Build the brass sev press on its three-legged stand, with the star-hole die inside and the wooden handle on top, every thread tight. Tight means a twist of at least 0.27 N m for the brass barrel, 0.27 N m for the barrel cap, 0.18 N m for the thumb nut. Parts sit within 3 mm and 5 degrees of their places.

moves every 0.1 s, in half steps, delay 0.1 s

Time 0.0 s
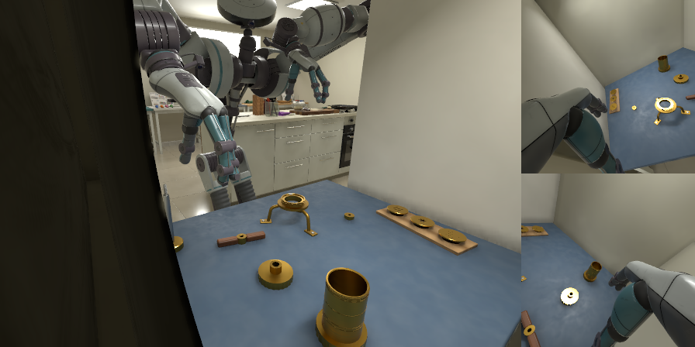C520 R473534362500600499571499429119t521486652i530630654m506630655e397406445 L540510491500600501429499570119t521513652i530370654m506370654e618429566

hold
B499502500
B498506500
B496511500
B494517500
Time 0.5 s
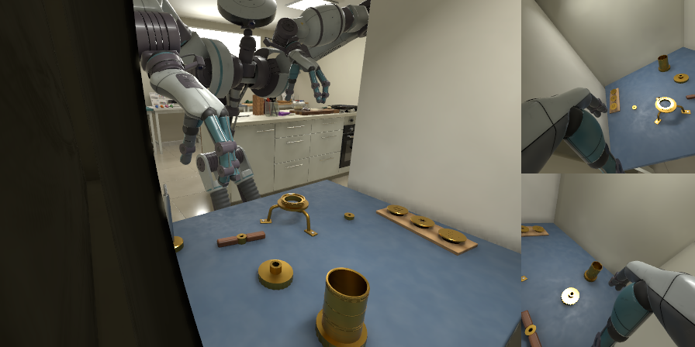C520 R474534363500600500571500429119t521486652i530630654m506630655e398406447 L541510493500600501429499570119t521513652i530370654m506370654e619429568

B492522500
B490527500
B489531500
B488534500
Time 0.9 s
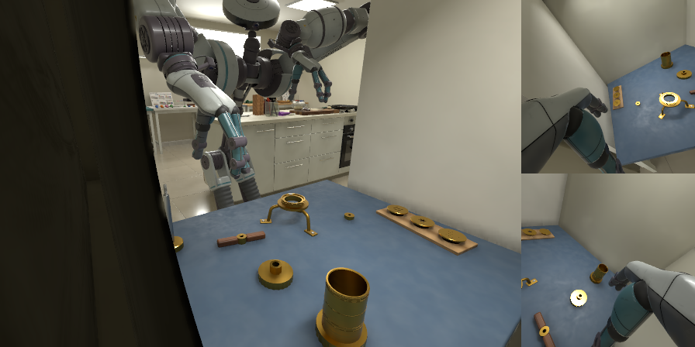C520 R479534374500600499571500429119t521486652i530630654m506630655e403406457 L546510504500600501429499570119t521513652i530370654m506370654e624429579

B488535500
B487536500
B487536501
B487536501
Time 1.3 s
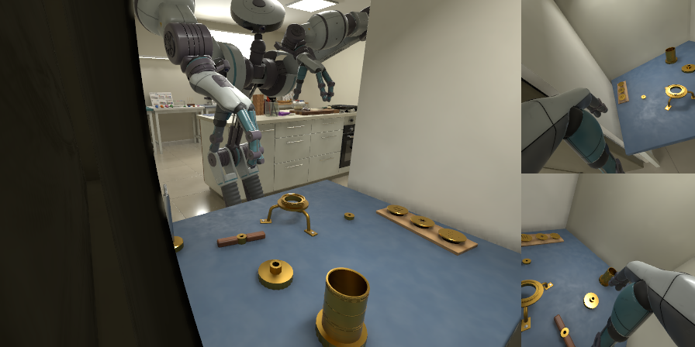C520 R486534389500600499571500429119t521486652i530630654m506630655e410406472 L553510519500600501429499570119t521513652i530370654m506370654e631429594

B488534500
B489531500
B490527500
B492523500
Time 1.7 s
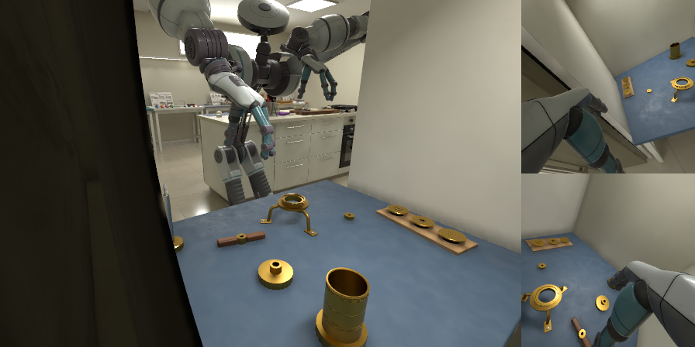C520 R493533403500600499571499429119t521486652i530630654m506630655e416406485 L560510532500600501429499570119t521513652i530370654m506370654e637429607

B494518500
B495513500
B497507500
hold
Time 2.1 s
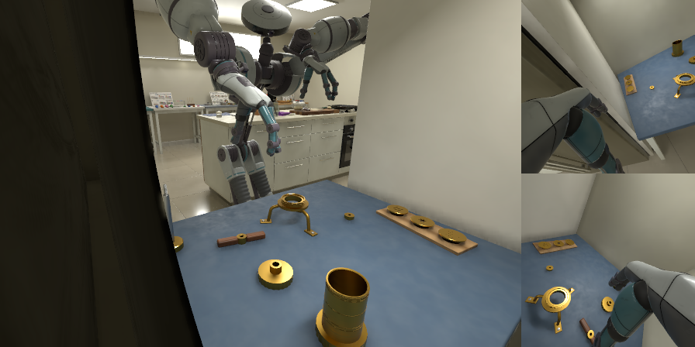C520 R495533408500600499571499429119t521486652i530630654m506630655e419406491 L562510538500600501429499570119t521513652i530370654m506370654e640429613

hold
hold
hold
hold
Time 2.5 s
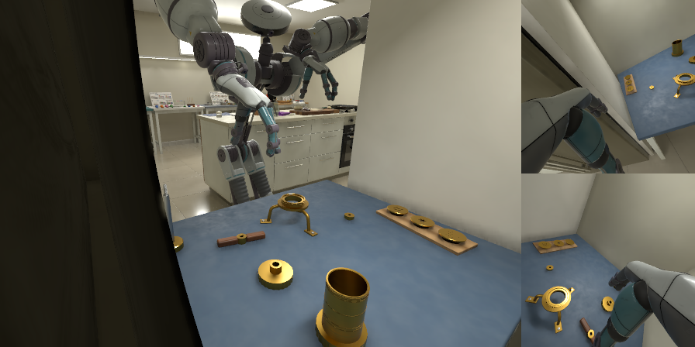C520 R495534407500600499571500429119t521486652i530630654m506630655e419406491 L562510537500600501429499570119t521513652i530370654m506370654e640429612

hold
hold
R498502500
R496504501
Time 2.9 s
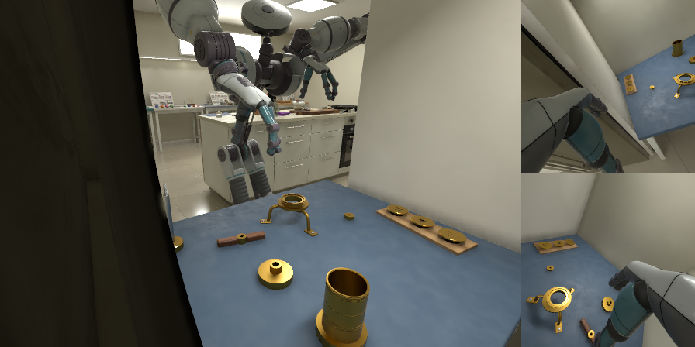C520 R495534408500600499571499429119t521486652i530630654m506630655e419406491 L562510538500600501429499570119t521513652i530370654m506370654e640429613

R493504505502498498500
R490504508504498499500
R488508510504496499500
R487510514504496499500e457530501
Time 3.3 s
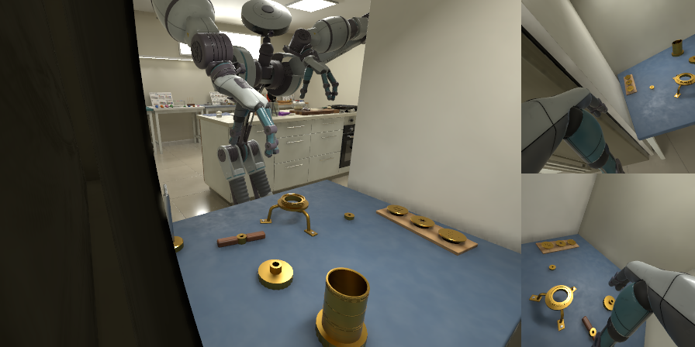C520 R493535410501600501572501431119t521486652i530630654m506630655e414409491 L562510538500600501429499570119t521513652i530370654m506370654e640429613

R487512514505496497500e449538499
R486514516507494497500e447542499
R490516518507492497500e445546499
R491520523507492497500e443554498
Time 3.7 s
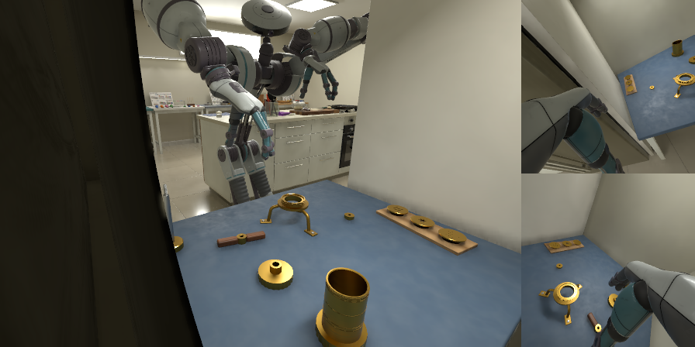C520 R490538413502600506575502434119t521486652i530630654m506630655e403417491 L562510538500600501429499570119t521513652i530370654m506370654e640429613

R495520523507490495500e443560498
R499524526507488495500e444568496
R504528528507488497500e446576495
R510526529507486497500e451582492
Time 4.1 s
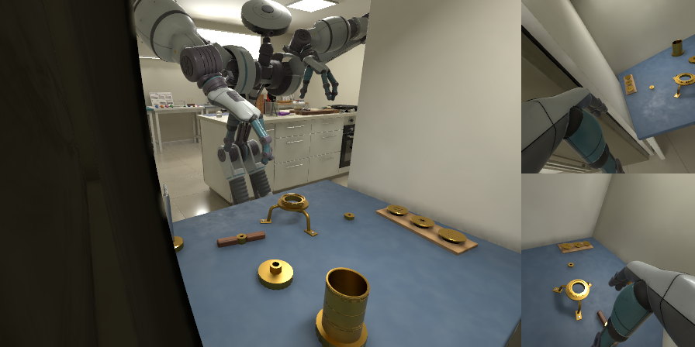C520 R490543419505599510580503440119t521486652i530630654m506630655e391431490 L562510538500600501429499570119t521513652i530370654m506370654e640429613

R516528530507486497500e455586490
R522526529505484497500e462590488
R530528531505482497500e471594484
R537526530505482497500e479596481
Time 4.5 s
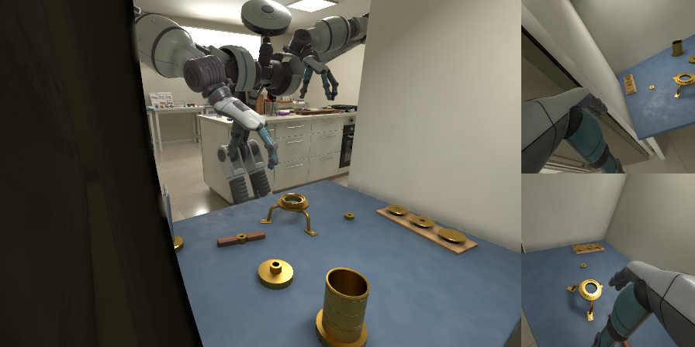C520 R495549426505599515587503450119t521486652i530630654m506630655e382450488 L562510538500600501429499570119t521513652i530370654m506370654e640429613

R543524530503480497500e488598479
R549520529500480498500e497596477
R553516528498480500500e508594473
R557514528498480500500e514588472
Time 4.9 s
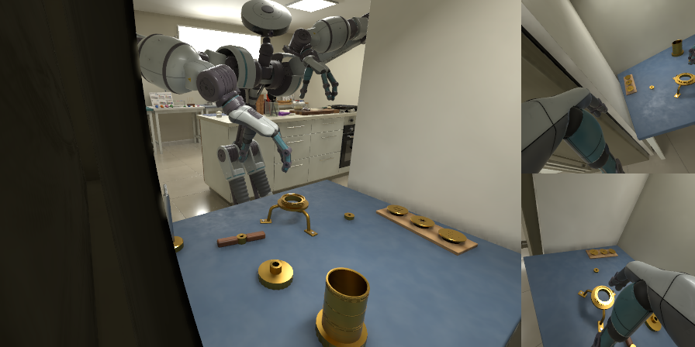C520 R505553432504599516593502464119t521486652i530630654m506630655e381471483 L562510537500600501429499570119t521513652i530370654m506370654e640429613

R560510527496480499500e520586472
R562504525494480499500
R562500523494480499500
R561500523494482501500
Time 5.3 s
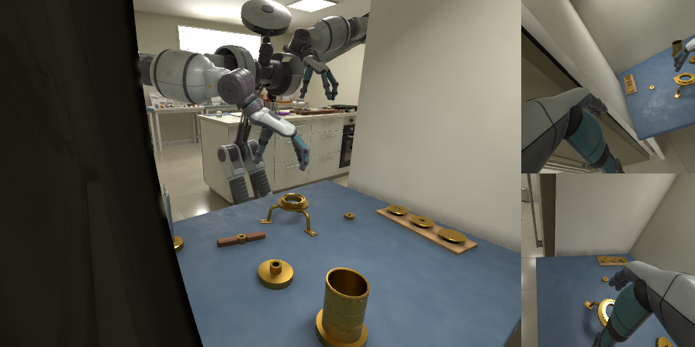C520 R518554437503599513598500478119t521486652i530630654m506630655e387488477 L562510538500600501429499570119t521513652i530370654m506370654e640429612

R561494519492484500500e541558472
R559492519492484500500e543546472
R555488518492484500500
R550490517492486500500
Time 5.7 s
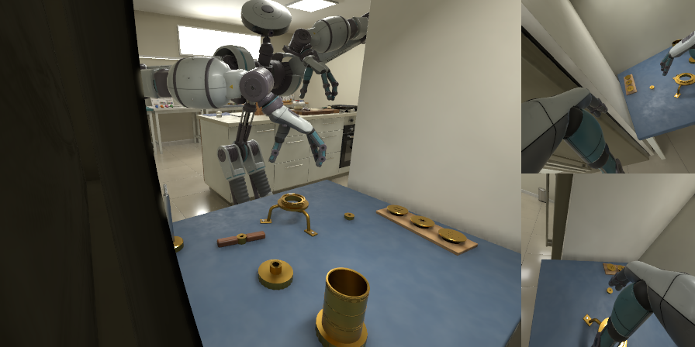C520 R530553441501600508599500490119t521486652i530630654m506630655e396500471 L562510538500600501429499570119t521513652i530370654m506370654e640429612

R544488513492488500500
R540486513494490501500
R534488511494492501500e530516484
R529490508494494499500
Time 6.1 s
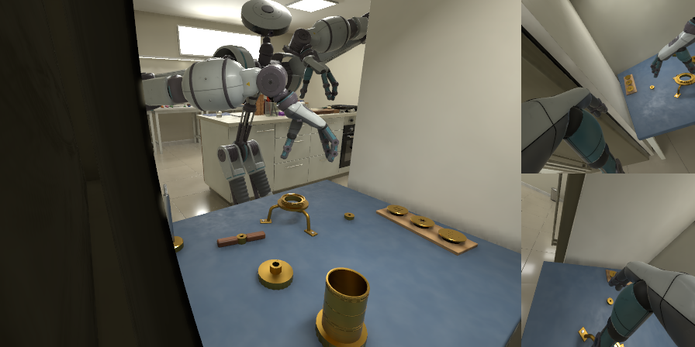C520 R539550443500600502600500497119t521486652i530630654m506630655e404506467 L562510537500600501429499570119t521513652i530370654m506370654e640429612

R521492507496496499500
R513494505498496500500
R506496501
R502500500
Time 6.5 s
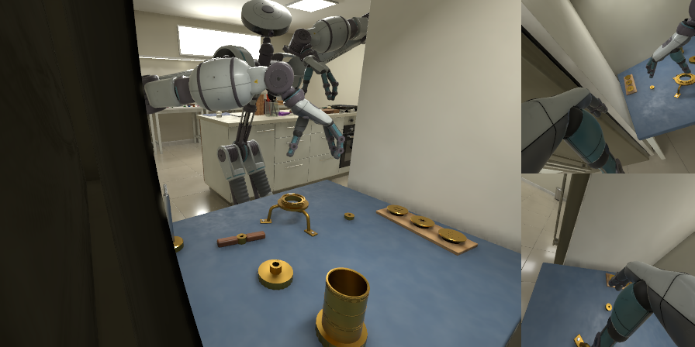C520 R542549444500600500600500500119t521486652i530630654m506630655e407507466 L562510538500600501429499570119t521513652i530370654m506370654e640429612

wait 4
Ri501500500
Ri502500500m501500500
Ri503500500m502500500
Rm503500500
hold
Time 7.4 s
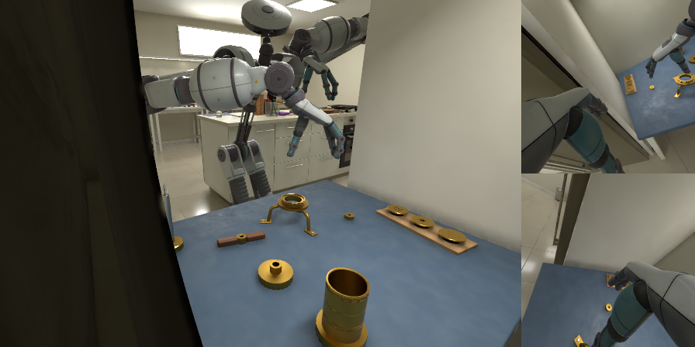C520 R542549444500600500600500500119t521486652i532629654m507630655e407507466 L562510538500600501429499570119t521513652i530370654m506370654e640429612

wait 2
Ri501500500
R504500499t500502501i501495501m500498500
R518504494500502500500t500505501i500491501m500494500
R533510487500504500500t500509501i500489500m500491500
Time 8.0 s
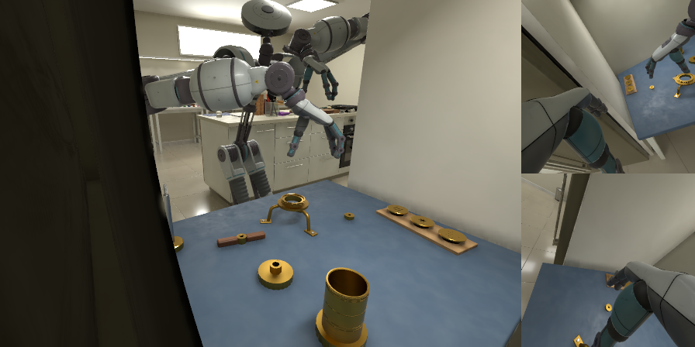C520 R544549444500600500600500499117t521488652i534624655m509628654e408509465 L562510538500600501429499570119t521513652i530370654m506370654e640429612

R556518477500506500500t500511501i500490500m500490500
R574524469498506502500t500511501i500491500m500489500
R592528460498508502500m500489500
R603530456498510500500i500495500m500490500
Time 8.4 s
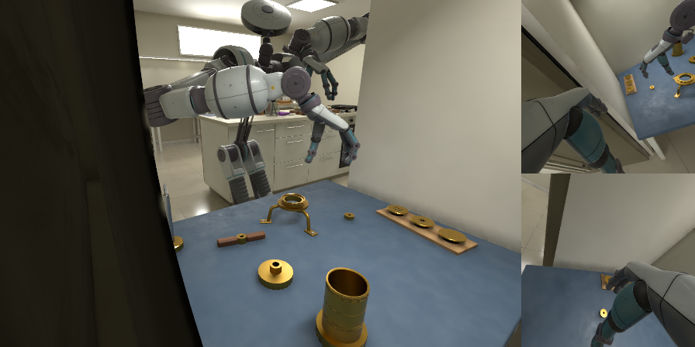C520 R558554437499600501600501495090t522502655i533612655m509614654e424518461 L562510537500600501429499570119t521513652i530370654m506370654e640429612

R610532456498512500500t500502498i500496500m500495500e610540480
R610534456498512500500t500505499m500497500e612532485
R610532454498510500500t500499500i500499500
R610534454496510499500t500506501i500494500m500494500
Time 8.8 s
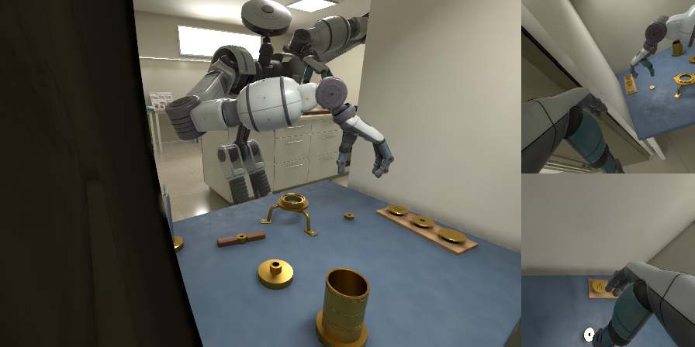C520 R581561428499600502599501487083t522505653i533608655m509608654e448526457 L562510538500600501429499570119t521513652i530370654m506370654e640429612

R610532454496512499500t500502500i500499500m500499500
R610532456497512497500t500502499
R610532456497510497500t500501499
R603532458496510499500i500499500m500499500e608500511
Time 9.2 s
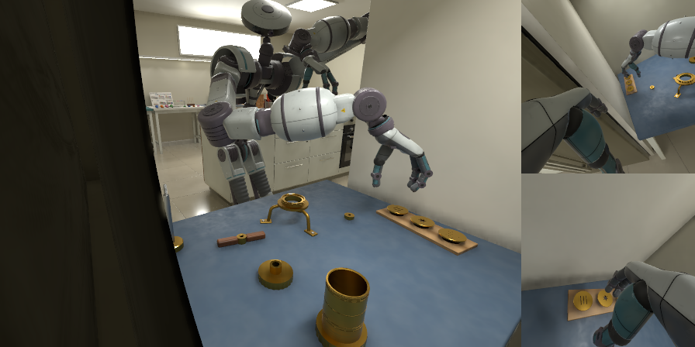C520 R604568418499600502598501479079t522507653i533607655m509607654e474530458 L562510537500600501429499570119t521513652i530370654m506370654e640429612

R587528463496510499500i500501500m500501500
R565526471
R536530485497504497500i500501500m500501500
R511524494
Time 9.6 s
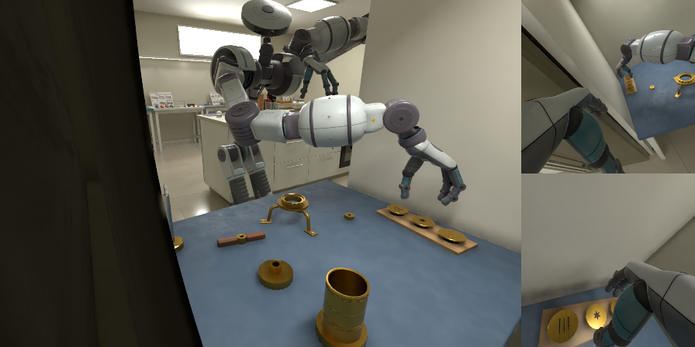C520 R619574412499600501597501475079t522508653i533607655m509608654e490530461 L562510538500600501429499570119t521513652i530370654m506370654e640429612

R498514498
hold
hold
R500502500
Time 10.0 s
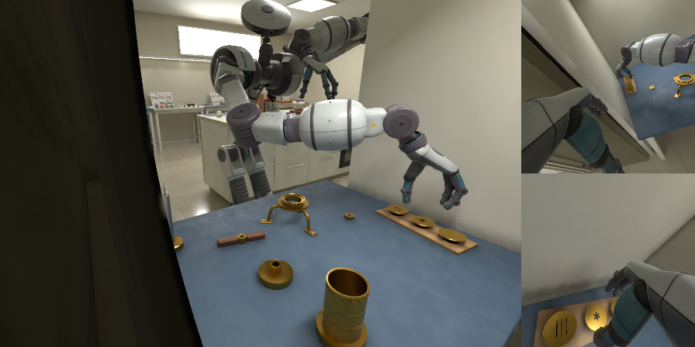C520 R619576412500600500597500474079t522508653i533607655m509607654e489531461 L562510537500600501429499570119t521513652i530370654m506370654e640429612

hold
hold
hold
R498500498
hold
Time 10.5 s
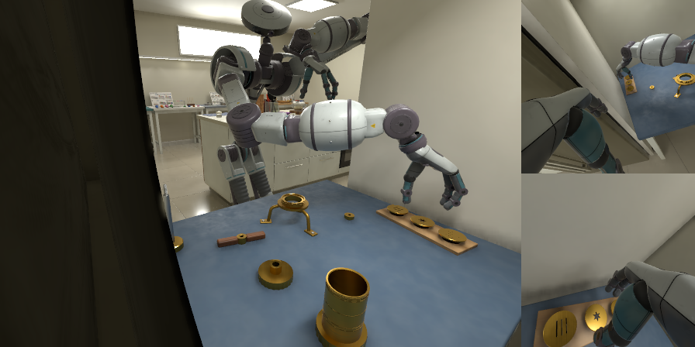C520 R619576412500600500597500474079t522508653i533607655m509608654e489531461 L562510537500600501429499570119t521513652i530370654m506370654e640429612

hold
R502514498t500501500m500499500
R503528497500500502500t500503500i500499500
R501548496t500507500i500497500m500497500
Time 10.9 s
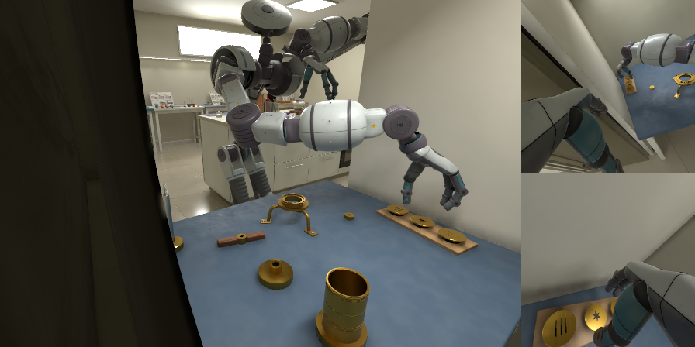C520 R619578411500600500597500474078t522509653i533607655m509607654e490532461 L562510538500600501429499570119t521513652i530370654m506370654e640429612

R501558494t500501500i500499500m500499500
R501556496
R500544498
R500530500
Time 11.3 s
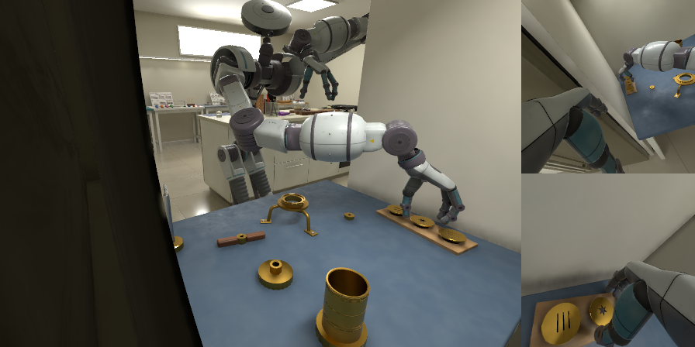C520 R619589411499600500597501474074t522511653i533606655m509606654e492536464 L562510537500600501429499570119t521513652i530370654m506370654e640429612

R500526502
R500512500
hold
R500510500t500499500m500501501
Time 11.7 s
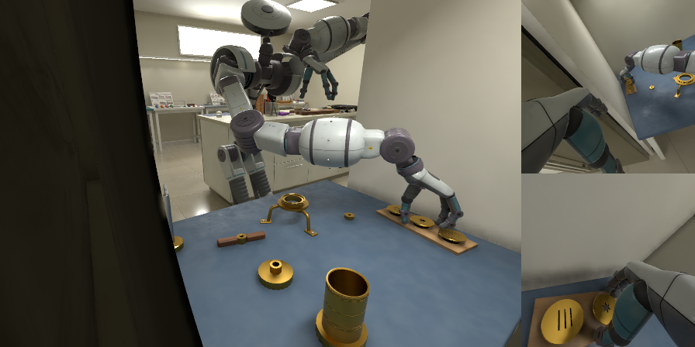C520 R619592411500600499597500474075t522511653i533606655m509605654e492537464 L562510538500600501429499570119t521513652i530370654m506370654e640429612

hold
Rt500502500i500499500m500499501
R500504500t500505500i500495500m500496500
R500498500m500495500
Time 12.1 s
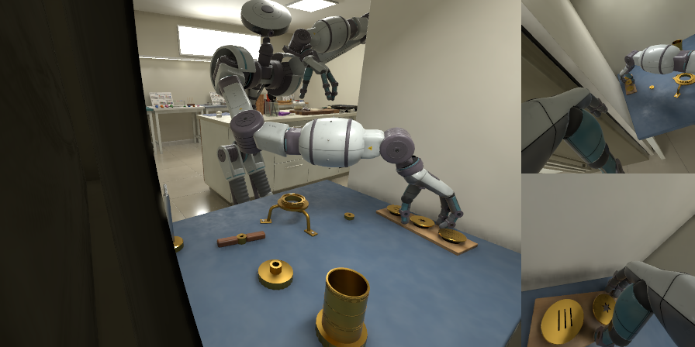C520 R619592411500600499597500474073t522512653i533605655m509605654e492537464 L562510538500600501429499570119t521513652i530370654m506370654e640429612

R500498500t500505500i500495500
Rt500505500i500495500m500495500
Ri500495500m500495500
Rt500504500i500495500m500495500
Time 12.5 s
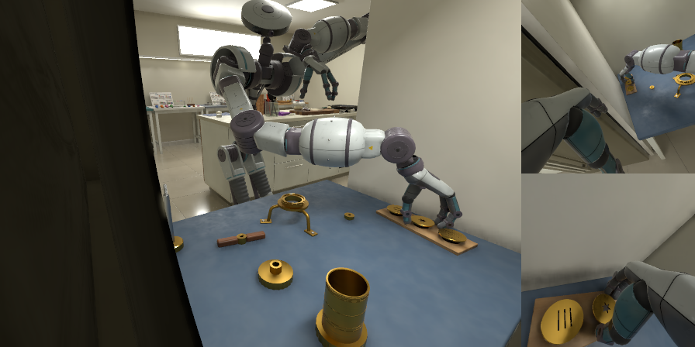C520 R619592410500600500597500474060t522518653i533599655m509598654e492537464 L562510537500600501429499570119t521513652i530370654m506370654e640429612

Rt500504500i500495500m500495500
Rt500499500i500499500m500495500
Rm500496500
Rt500502500i500499500m501500500
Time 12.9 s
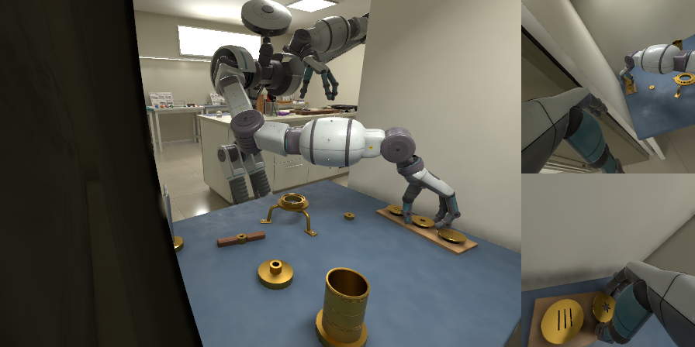C520 R619592411499600500597501474057t522517653i534596655m509593654e492537464 L562510537500600501429499570119t521513652i530370654m506370654e640429612

Rt500508500i500497500m501500500
hold
R500498500i500496499m500498499
R500484500i500495499m499496499e497488493
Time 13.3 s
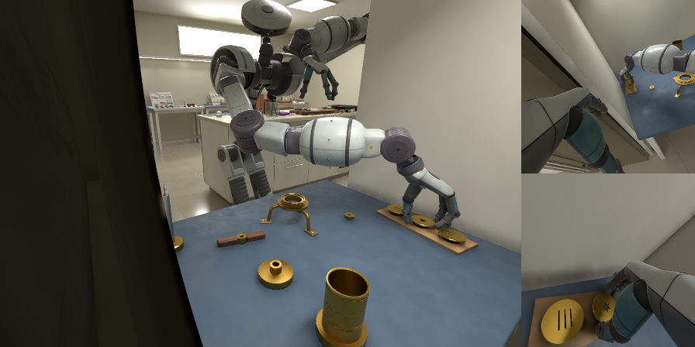C520 R619592411499600500597501474055t521520653i534596655m509594655e492537464 L562510538500600501429499570119t521513652i530370654m506370654e640429612

R496470501
R475458503500498500500t501507499m500497500
R448460505502496500500
R419466505500494500500
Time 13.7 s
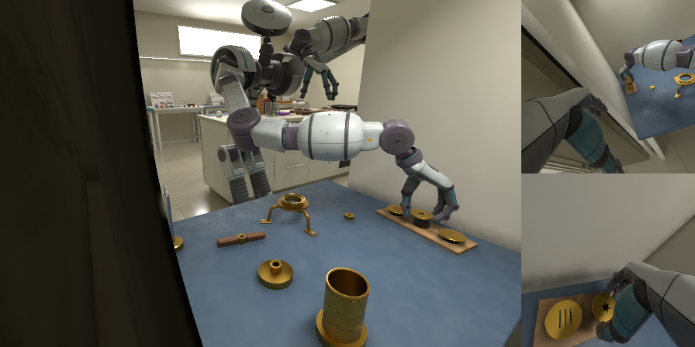C520 R614584411499600499597501476054t521519653i534595654m509593655e485534461 L562510538500600501429499570119t521513652i530370654m506370654e640429613

R400476508500492500500
R392482510502492500500
R392482510504492501500e391488491
R394482510504490501500e393482494
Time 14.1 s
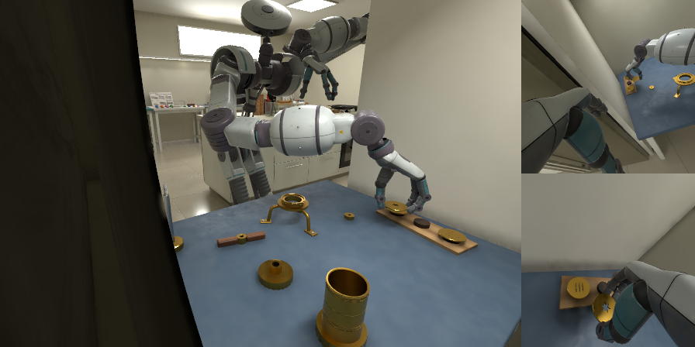C520 R592580413500600499598500481054t522519653i534595654m509593655e463533459 L562510537500600501429499570119t521513652i530370654m506370654e640429613

R394482510502490500500e394480498
R392484510502492500500
R392480510502492500500
R392482510504492501500
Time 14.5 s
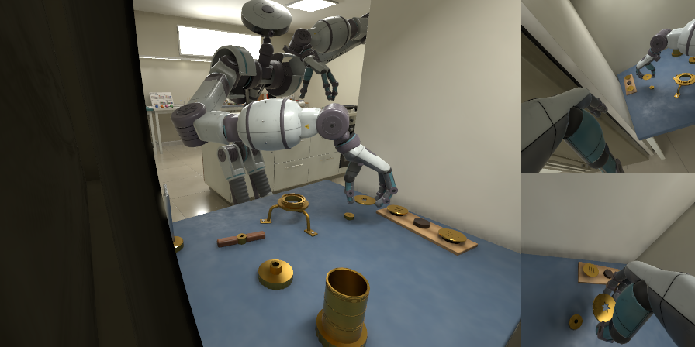C520 R570576416500600499599500487054t522519653i534595654m509593655e440529460 L562510537500600501429499570119t521513652i530370654m506370654e640429613

R392482510504490501500
R394482510502490500500
R394482510502492500500
R392482510502492502500
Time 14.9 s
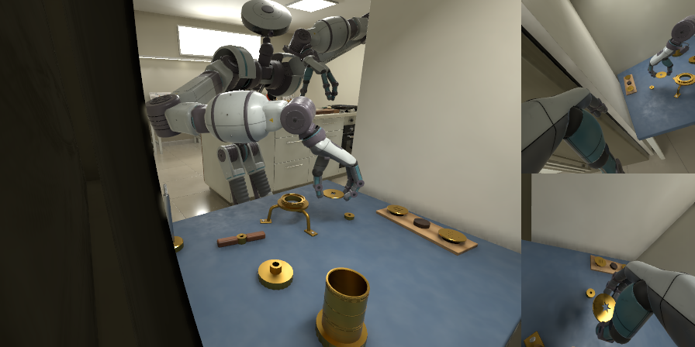C520 R548572418500600499600500494054t522519653i534595654m509593655e419521464 L562510537500600501429499570119t521513652i530370654m506370654e640430613

R394482508502492502500e411436524
R404484508502492500500
R421488508502494500500
R450504504504496501500
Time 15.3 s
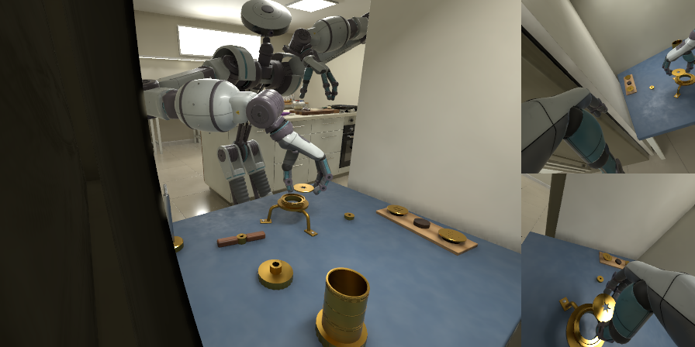C520 R528569420500600499600500499054t522519653i534595654m509593655e402508469 L562510538500600501429499570119t521513652i530370654m506370654e640429613

R480516500
R494516499
R500506500
hold
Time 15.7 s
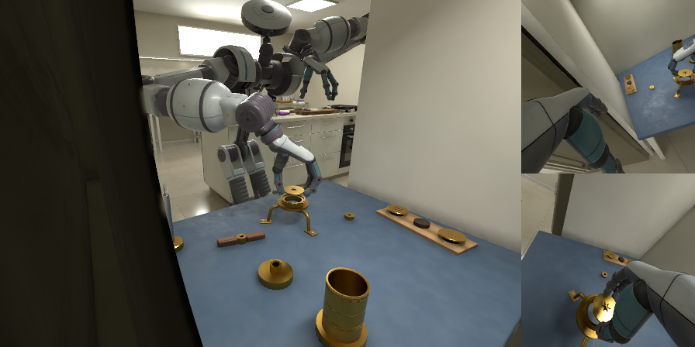C520 R525571420500600500600500500054t522519653i534595654m509593655e400507470 L562510537500600501429499570119t521513652i530370654m506370654e640429612

Rt502507500i499496500
hold
hold
hold
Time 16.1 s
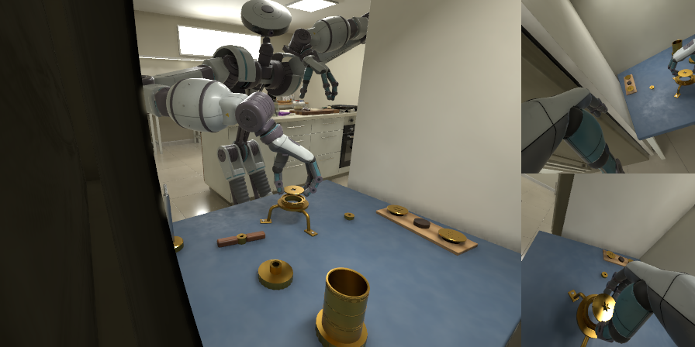C520 R525571420499600500600501500054t523519654i534596655m509593655e400507470 L562510538500600501429499570119t521513652i530370654m506370654e640429612

R500508502
R499516504
R499520504
R500518502
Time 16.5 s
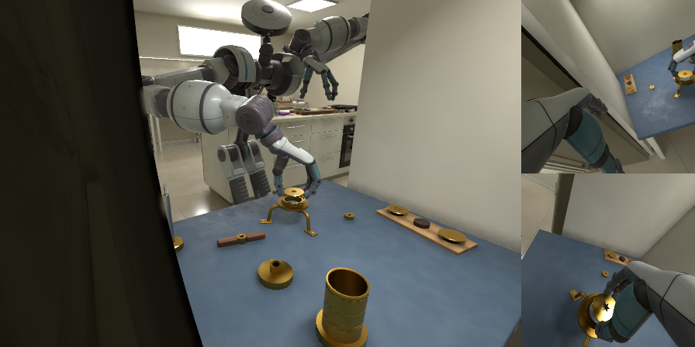C520 R525574421500600500600500500054t523519654i534596655m509593655e400508470 L562510538500600501429499570119t521513652i530370654m506370654e640429612

hold
hold
hold
R500504500t500503500i500498500m500499500
R500506500t500499500i500499500m500499500
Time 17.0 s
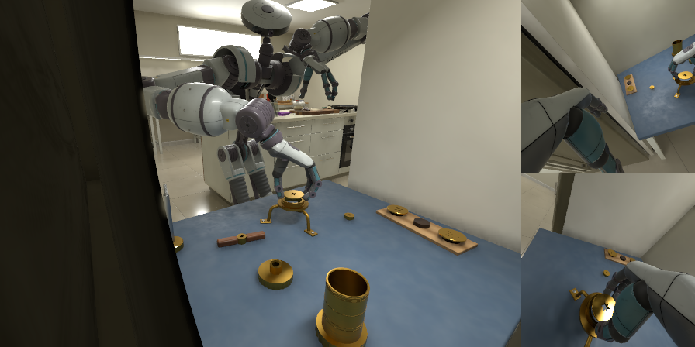C520 R525575421500600500600500500054t523519654i534596655m509593654e400508470 L562510538500600501429499570119t521513652i530370654m506370654e640429612

R500508500i500501500m500501500
hold
Rt501500500i500502500m500502501
Rt500499500i500502500m500503501
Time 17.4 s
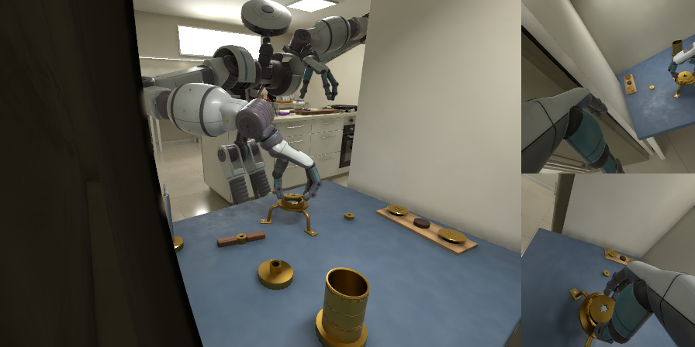C520 R525575421500600500600500500056t523518654i534596655m509592653e400508470 L562510538500600501429499570119t521513652i530370654m506370654e640429612

Rt500495500i500505500m500508501
Rt499493500i500508500m500515501
Rt499491500i500510500m500521501
Rt499492499i500509499
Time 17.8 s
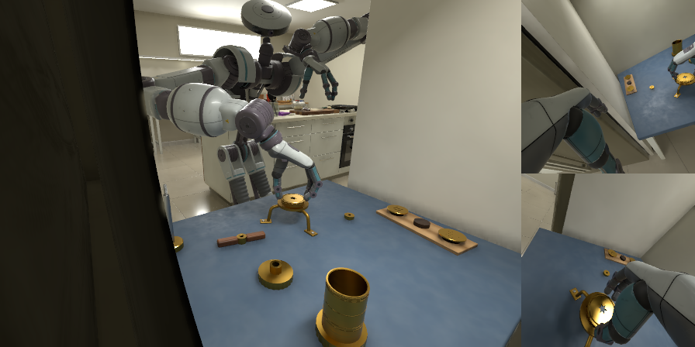C520 R525576421500600500600500500070t523512654i534603655m509603654e400509470 L562510538500600501429499570119t521513652i530370654m506370654e640429612

Ri500505500m500505500
Rm500499500
R500494500
R500478500
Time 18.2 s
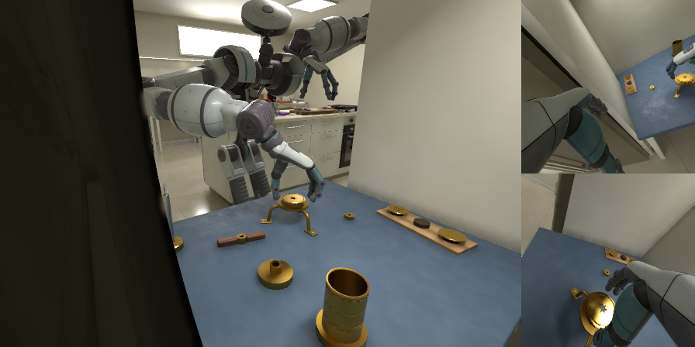C520 R525576421499600500600501500084t522506653i534610655m509611654e400509470 L562510538500600501429499570119t521513652i530370654m506370654e640429612

R500462490498502500500m500499500
R501448467500510500500
R505442440500520500500
R509442410500528500500
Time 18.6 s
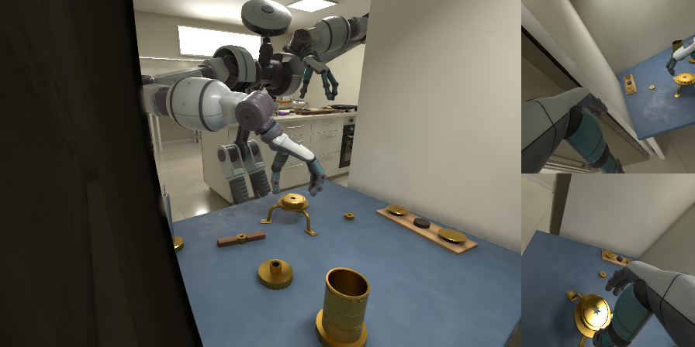C520 R525567416500600500600500495084t522506653i534610655m509610654e402507469 L562510538500600501429499570119t521513652i530370654m506370654e640429612

R511444390500534500500
R510442384500538502500
R510444384498538502500e555504473
R511450382498538502500
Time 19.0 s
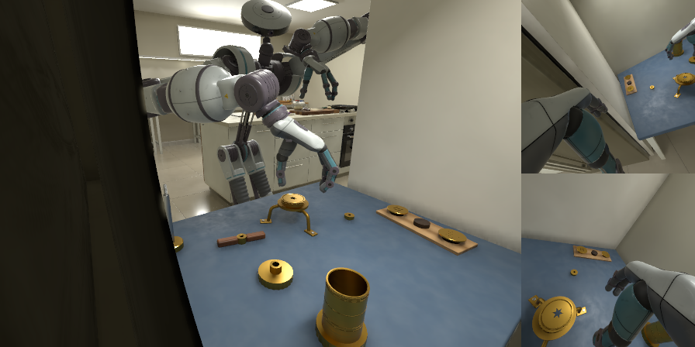C520 R527554394499600501595501470084t522506653i534610655m509610654e412510463 L562510537500600501429499570119t521513652i530370654m506370654e640429612

R510460377498540502500
R512480374496542499500
R513500372496542501500
R511520371496542501500
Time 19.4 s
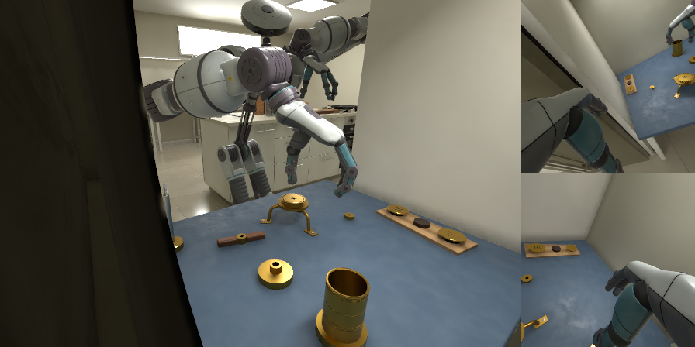C520 R529548368500600501583501444084t522506653i534610655m509610654e430512457 L562510538500600501429499570119t521513652i530370654m506370654e640429612

R512528374496540501500
R512534376496540501500
R513532382496538501500
R509530398493534503500
